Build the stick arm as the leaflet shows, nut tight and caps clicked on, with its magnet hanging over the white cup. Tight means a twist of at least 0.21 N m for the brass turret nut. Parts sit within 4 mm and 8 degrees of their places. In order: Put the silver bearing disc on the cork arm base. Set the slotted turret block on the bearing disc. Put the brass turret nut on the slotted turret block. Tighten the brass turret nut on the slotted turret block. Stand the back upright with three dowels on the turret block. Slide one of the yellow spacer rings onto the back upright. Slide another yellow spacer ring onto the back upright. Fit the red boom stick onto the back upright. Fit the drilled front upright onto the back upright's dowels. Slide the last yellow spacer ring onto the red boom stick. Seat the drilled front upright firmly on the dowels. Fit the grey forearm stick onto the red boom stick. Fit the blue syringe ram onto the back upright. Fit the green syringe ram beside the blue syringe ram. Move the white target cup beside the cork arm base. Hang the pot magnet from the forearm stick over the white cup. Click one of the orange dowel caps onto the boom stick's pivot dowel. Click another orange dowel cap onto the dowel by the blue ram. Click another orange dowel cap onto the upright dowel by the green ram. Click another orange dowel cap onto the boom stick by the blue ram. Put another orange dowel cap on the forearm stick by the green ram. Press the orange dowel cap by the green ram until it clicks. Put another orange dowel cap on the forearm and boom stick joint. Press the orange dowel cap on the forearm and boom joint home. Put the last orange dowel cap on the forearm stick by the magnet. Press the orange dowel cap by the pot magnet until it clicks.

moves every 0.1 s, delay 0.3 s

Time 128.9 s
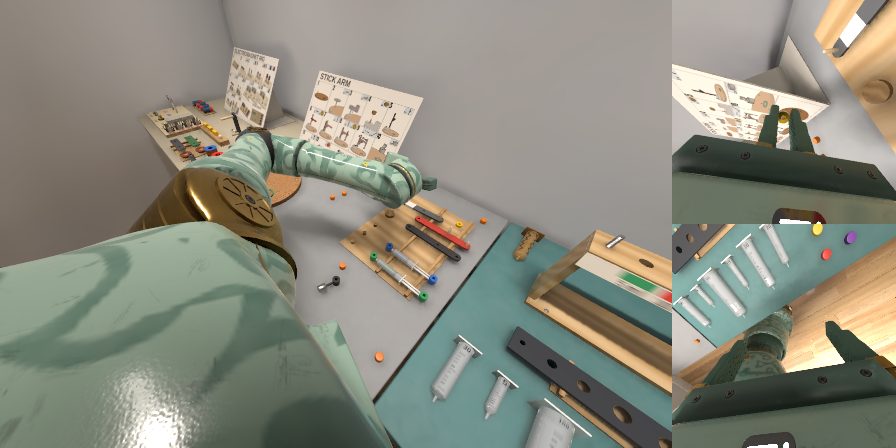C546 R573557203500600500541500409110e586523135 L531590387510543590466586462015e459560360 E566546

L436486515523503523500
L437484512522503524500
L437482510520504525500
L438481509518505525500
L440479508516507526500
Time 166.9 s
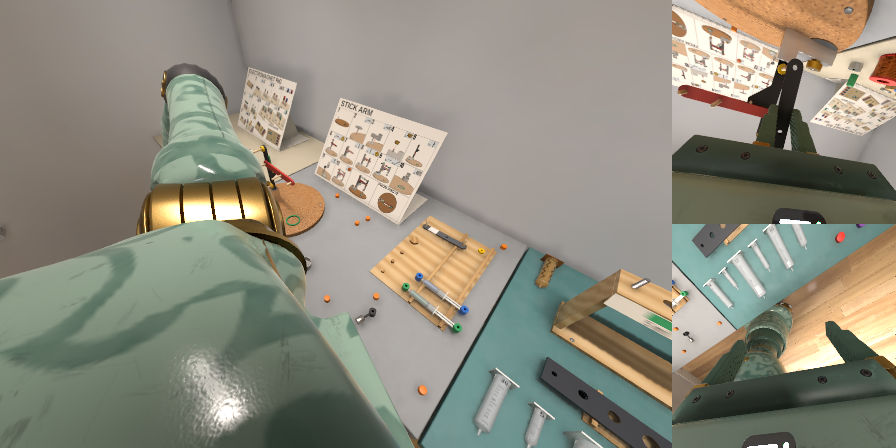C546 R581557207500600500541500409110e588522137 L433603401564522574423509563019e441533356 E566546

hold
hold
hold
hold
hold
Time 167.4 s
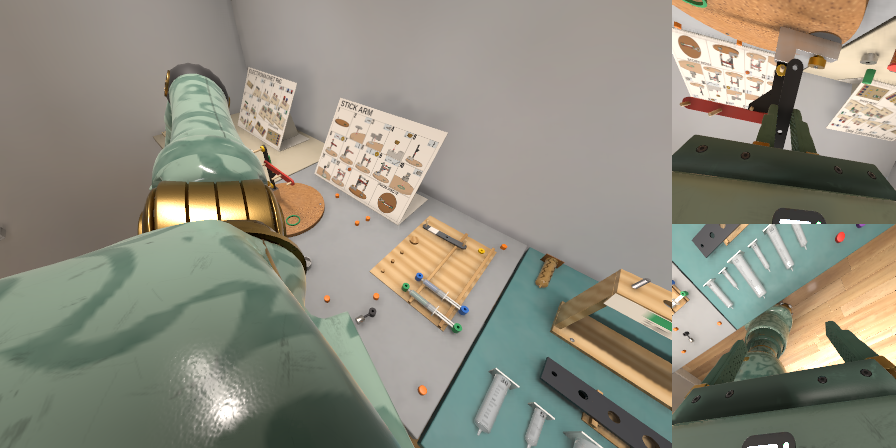C546 R581557207500600500541500409110e588522137 L435603404569526567430501572019e442533357 E566546

hold
hold
hold
L507499496501501500500
L513499493
L509499495
L503499498
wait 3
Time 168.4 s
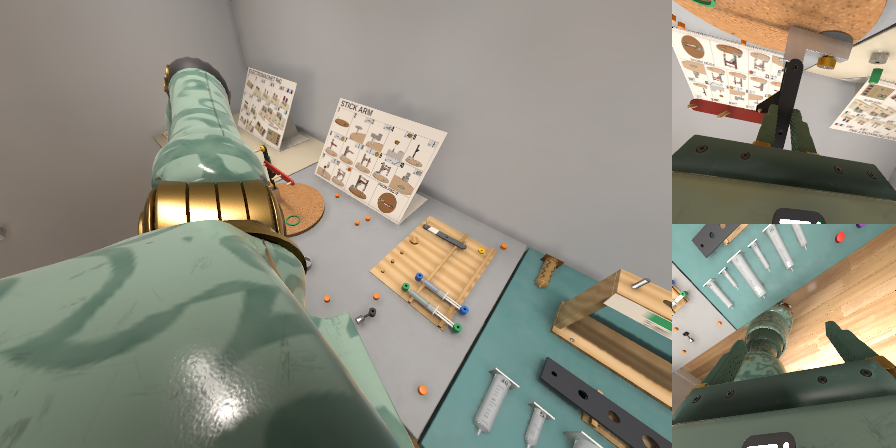C546 R581557207500600500541500409110e588522138 L439603402570525567430500572019e443531357 E566546

L500500500
L501500501500499501500
L502500502
L503499503500500500500
L503499503
L503499503
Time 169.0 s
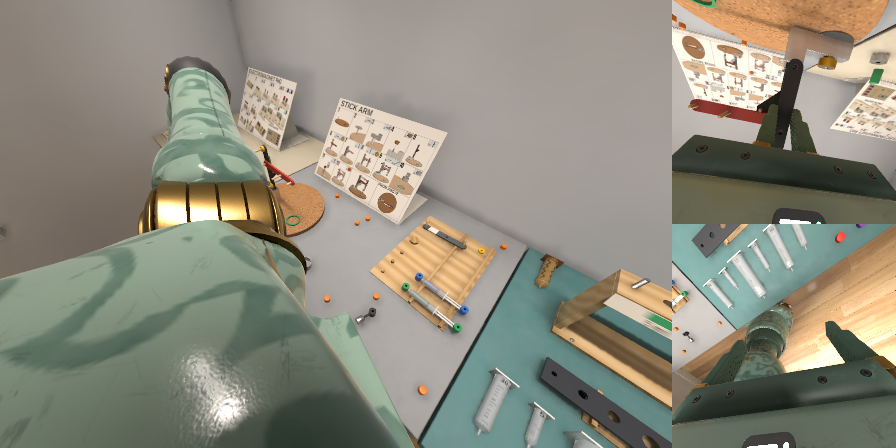C546 R581557207500600500541500409110e588522137 L439603402569525567430500572019e443531357 E566546

L504499503
L504500503
L503500503
L503499503
L503499504
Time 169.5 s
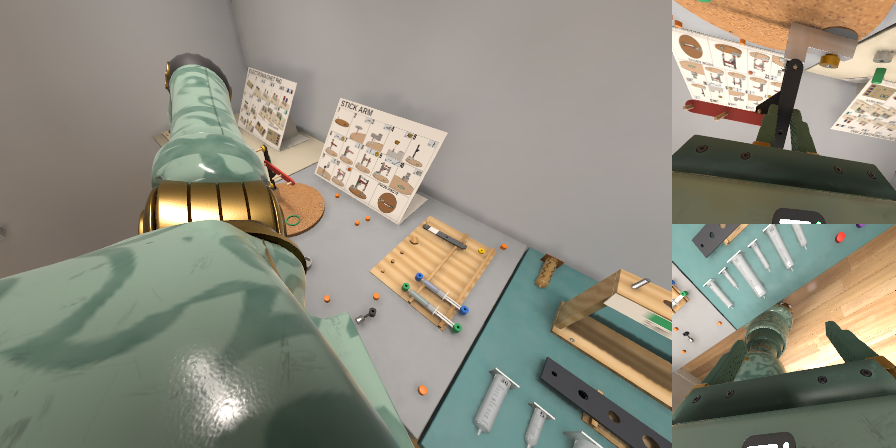C546 R581557207500600500541500409110e588522137 L441603404569526567430500572019e444530357 E566546

L504500504
L504500503
L503500503
L503499503
L503499503
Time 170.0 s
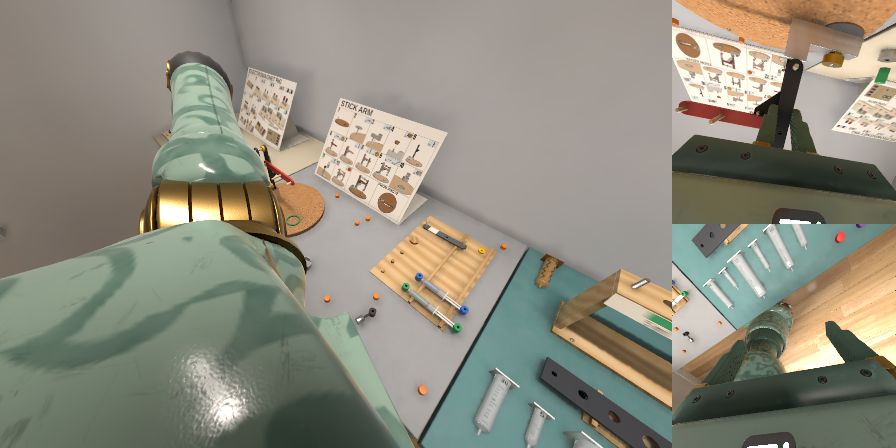C546 R581557207500600500541500409110e588522137 L443603406569525567430500572019e444530357 E566546

L503499503
L503499503
L502500502
hold
hold
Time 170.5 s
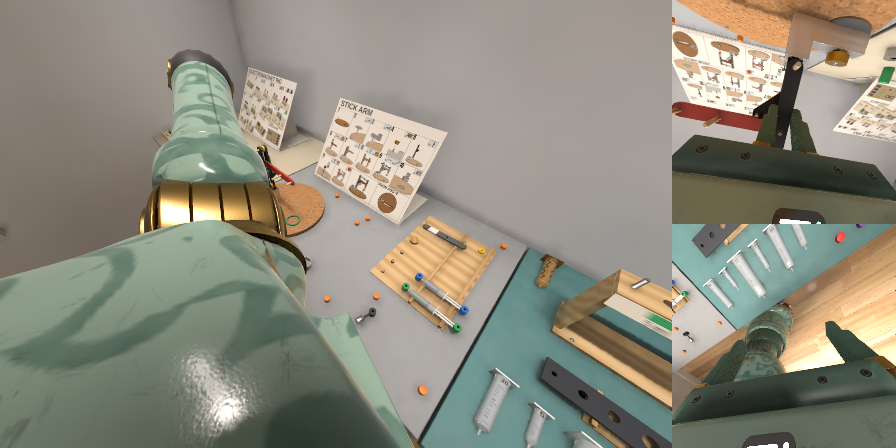C546 R581557207500600500541500409110e588522137 L445603408569525567430500572019e445529357 E566546

hold
L500499500500500500510
L500499500500500500508
hold
hold
